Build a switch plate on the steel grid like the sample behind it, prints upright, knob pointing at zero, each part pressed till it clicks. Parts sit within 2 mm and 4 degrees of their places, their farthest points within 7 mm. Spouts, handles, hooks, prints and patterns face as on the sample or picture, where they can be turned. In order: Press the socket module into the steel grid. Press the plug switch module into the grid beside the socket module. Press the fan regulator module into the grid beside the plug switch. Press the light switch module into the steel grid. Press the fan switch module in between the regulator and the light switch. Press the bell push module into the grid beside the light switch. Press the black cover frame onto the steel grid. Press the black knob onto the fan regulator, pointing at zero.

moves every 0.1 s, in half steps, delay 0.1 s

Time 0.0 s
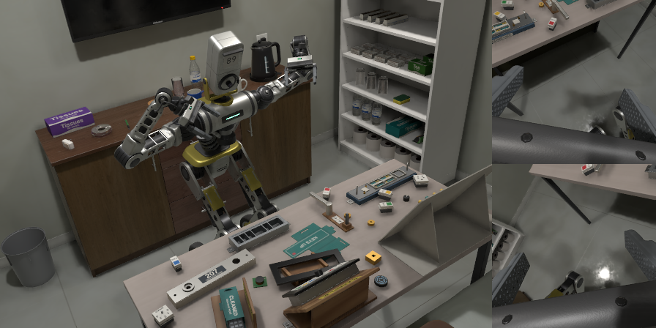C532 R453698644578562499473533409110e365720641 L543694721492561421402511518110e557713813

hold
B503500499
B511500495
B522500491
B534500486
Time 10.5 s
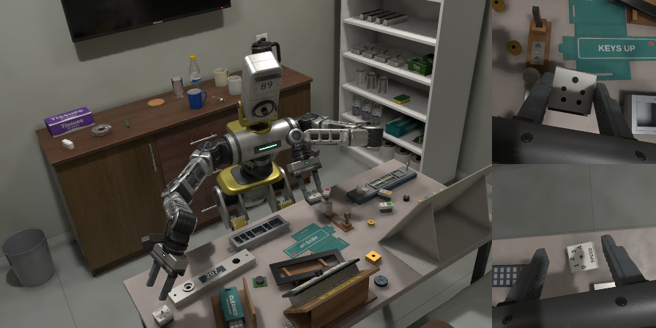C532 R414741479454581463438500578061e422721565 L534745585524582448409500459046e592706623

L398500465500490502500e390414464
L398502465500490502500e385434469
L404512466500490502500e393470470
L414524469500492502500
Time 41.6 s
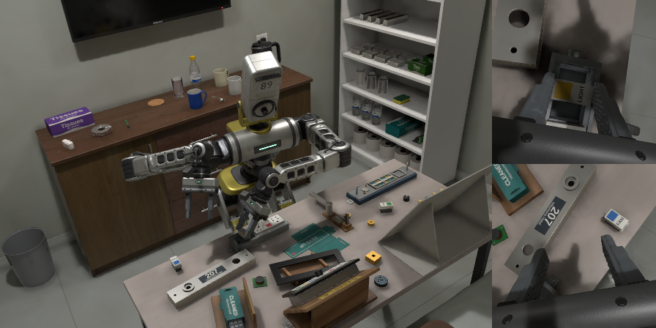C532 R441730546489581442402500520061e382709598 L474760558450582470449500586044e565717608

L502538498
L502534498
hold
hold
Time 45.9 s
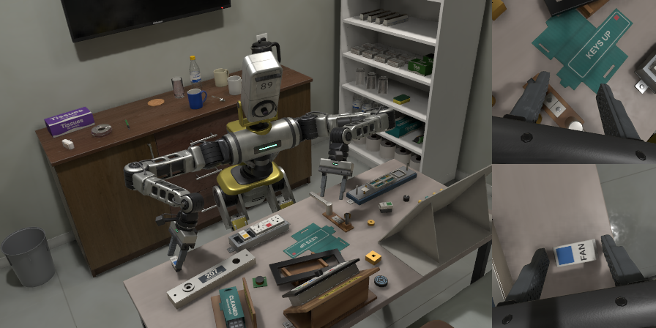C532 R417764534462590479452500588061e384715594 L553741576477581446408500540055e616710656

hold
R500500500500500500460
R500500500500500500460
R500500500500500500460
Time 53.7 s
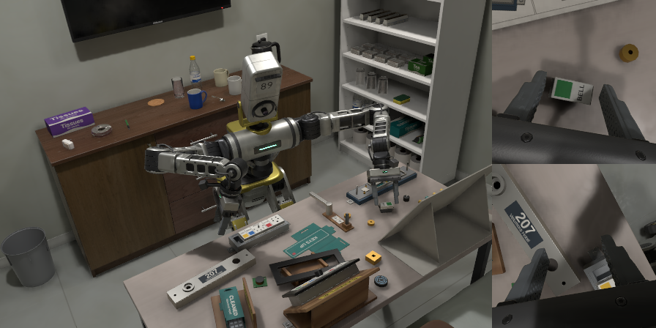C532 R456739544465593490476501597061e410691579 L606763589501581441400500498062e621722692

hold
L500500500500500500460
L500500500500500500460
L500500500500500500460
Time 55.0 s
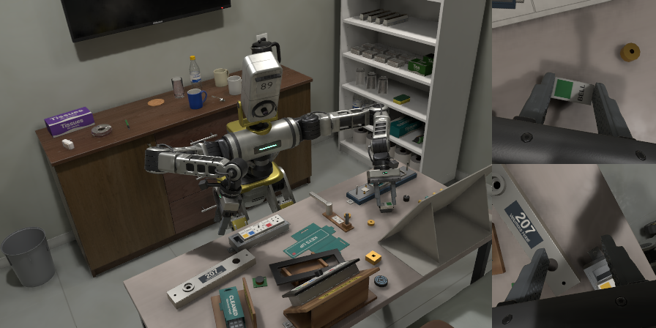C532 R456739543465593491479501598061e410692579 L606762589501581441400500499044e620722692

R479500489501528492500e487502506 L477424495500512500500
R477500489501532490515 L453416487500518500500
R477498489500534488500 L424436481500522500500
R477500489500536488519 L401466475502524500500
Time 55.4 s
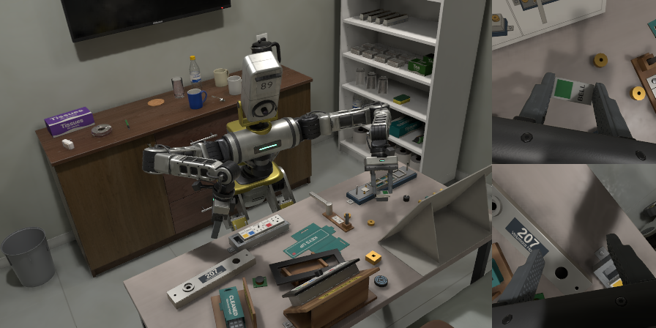C532 R451739541471596499501501600076e407693580 L596746587494581442401500510044e621718686

R477500489499536490500 L389488472500524500500e498478431
R477500489497536490515 L387496471500524500500e496478431
R475498488497536490500 L387500473500522500500e491480424
R476498486497536492500 L385502473500524502500e486482419
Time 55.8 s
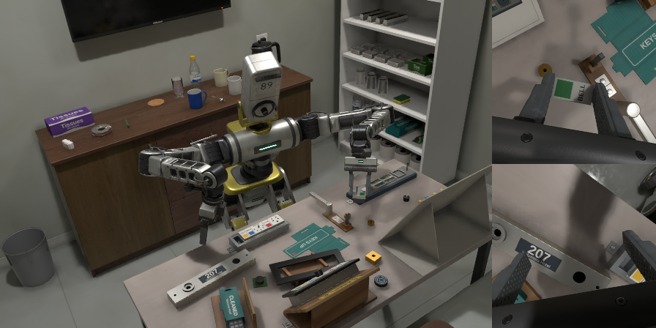C532 R446739539480598505528501596106e403695582 L572745581484581444404500527044e620714670

R478500487497538492500 L387500471500524502500
R479500489497538492500 L389500472500524500500
R477500489497536493500 L387500471500524500500
R478498487497536495500 L387500473500522502500
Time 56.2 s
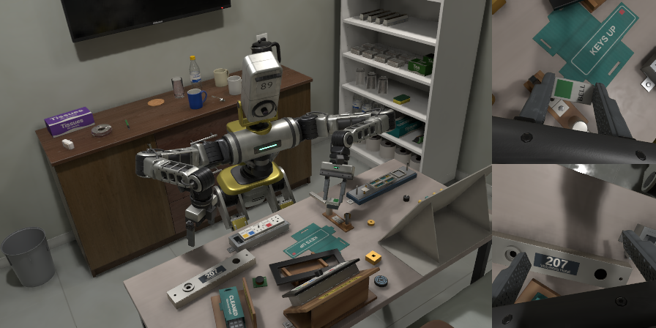C532 R442739536487599507553501585106e400697583 L548745575475582448410500544044e615711652

R478498487497538495500e491500509 L387500473498522502500e452484416
R478498487497538495500 L387500473498524500500
R478498487496536497500 L389500474500524500500
R478500487496536499500 L389500472500524500500
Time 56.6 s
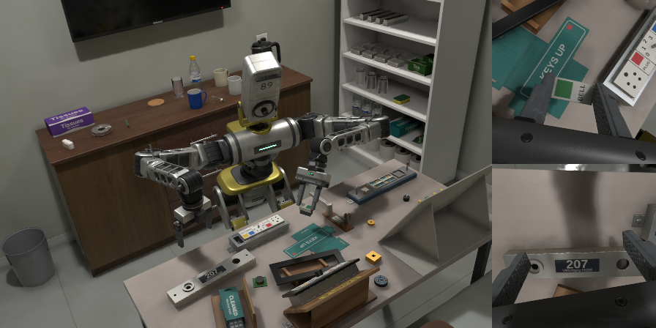C532 R437738533492599508575501567106e398698584 L524745569466581453419500559044e603708633

R478500487498538500500 L389500472500524502500
R478500487500538498500 L389498474500524502500
R480498487500538500500 L389498474500522502500
R480498487500538500500 L389500474498522500500e411498444
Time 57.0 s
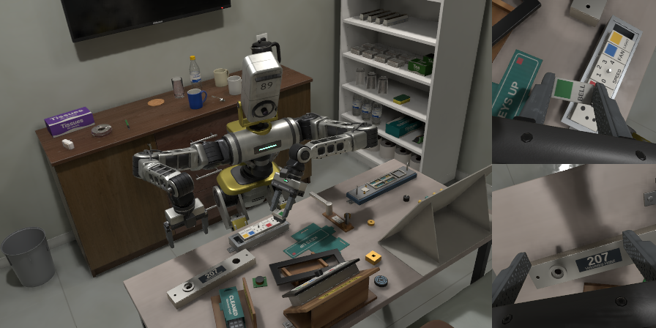C532 R432738530495599509590501543106e397699585 L500745563458581460430499572044e587708619

R480498485502538500500 L389502474498522500500e408498452
R478500485502536500500 L391502472498522500500
R478498485504536501500 L399512475500522502500
R478498485504538501500 L412524479500518502500
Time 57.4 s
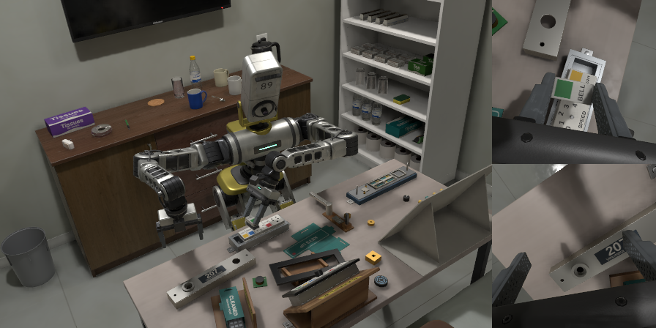C532 R428738527498599512599500517106e398699584 L477746557452581467443500582044e566709609

R482498483504538501500e513490494 L443534486500512500500
R482498483506536501500 L475534492498506500500
R483496481506536499500 L496522497
R485498480508536499500
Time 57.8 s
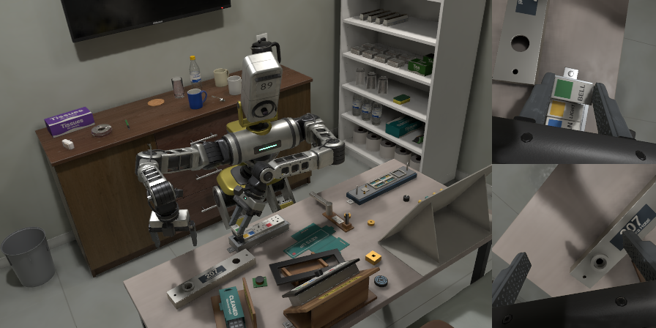C532 R423737523502599517599500485106e401698582 L469752555450581470448500586044e559714607

R495498479508536499500
R507498481508534497500
R514498486507528497500
R515498492506522499500
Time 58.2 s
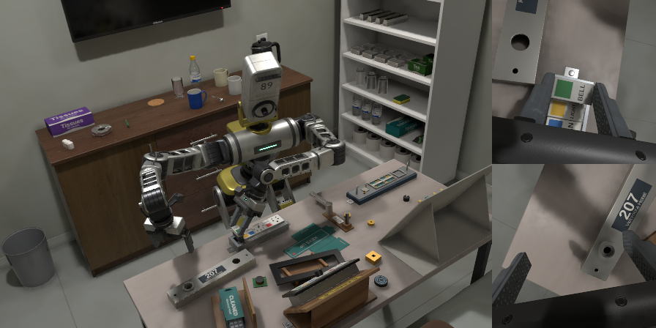C532 R424737519508598521594500465106e407698577 L469753555450581470448500586044e559714607

R510500497
R504500499
hold
hold
L498506500
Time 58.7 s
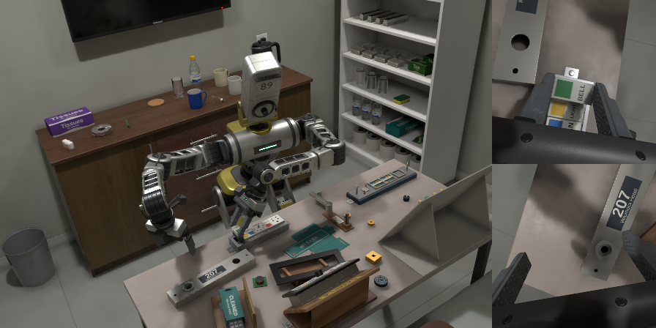C532 R426737519509597522592501460106e409698576 L469752555450581470448500586044e559714607

L498514500500502500500
L498518500
L500518498
L500518500
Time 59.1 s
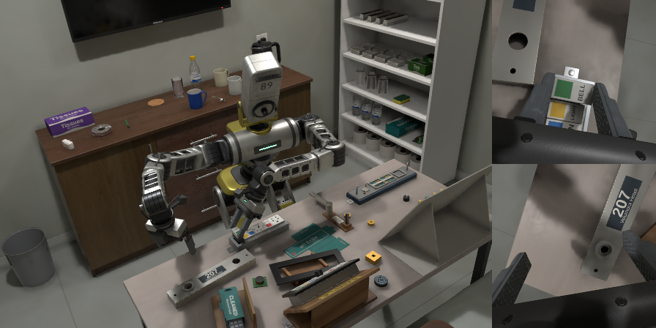C532 R426737519509597522592501460106e409698576 L469755555450581470449500586044e559715607

L500522500
L500528500
L500530500
L498536500
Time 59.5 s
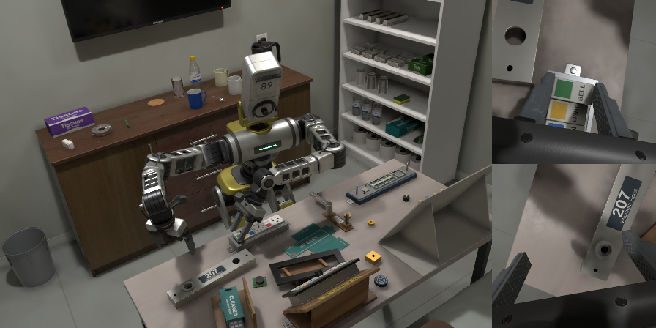C532 R426736519509597522592501460106e409697576 L469759555449581470449500586044e560718607

L498540500
L498538500
R500502498
L500532500505500497500
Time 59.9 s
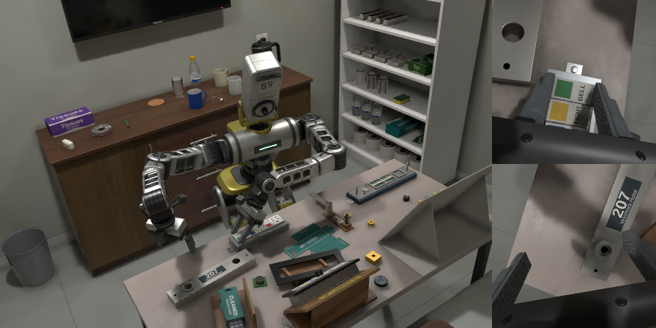C532 R426736519509597522592501460106e409697576 L469761555448580469449500586044e561719607

hold
L498530500
L498520500502500498500
L498508500500500500500
L498504500
L498502500500500500517
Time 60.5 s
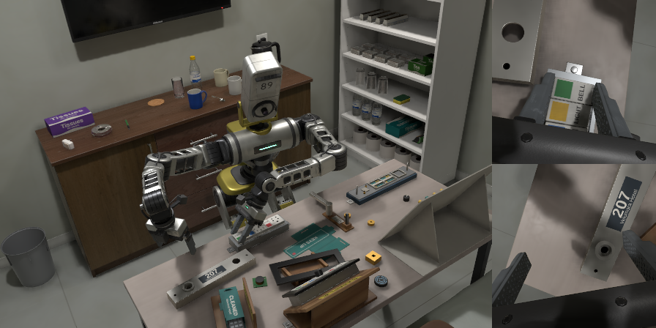C532 R426737519509597522592501460106e409698576 L469761555448579469449500586044e561719607

L498500500
hold
hold
hold
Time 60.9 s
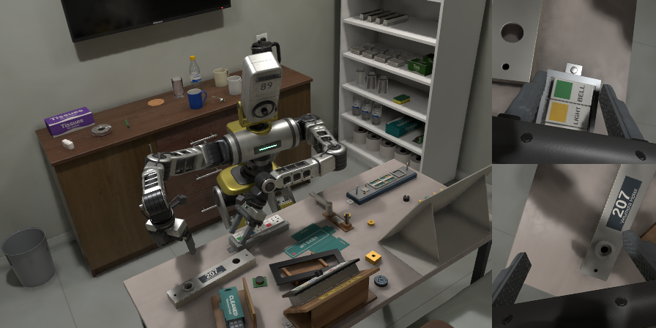C532 R426736519509597522592501460106e409697576 L469761555448579469449500586061e561719607

hold
R522502501502506498500 L500476500
R548502501505512497500 L504450501500498500500
R579502501507520497500e526492488 L519424505500496500500
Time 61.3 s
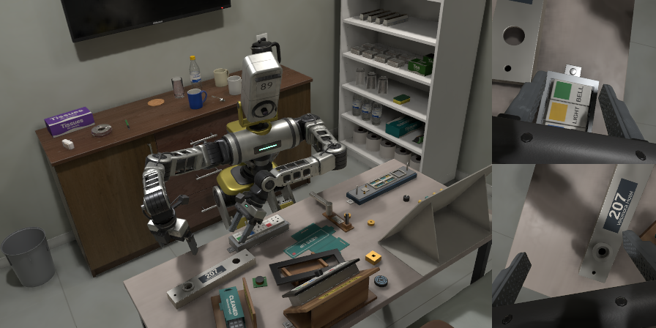C532 R430737519511597523590500456106e410698576 L469756555448579468448500586061e561716607

R599504502509526495500e533492485 L539414512500492500493
R609504502509530493500e537496483 L568432518500490500500
R609504502509530491500e537500483 L591462526502490498493
R611502500509530491500e539500483 L605484530502490498500
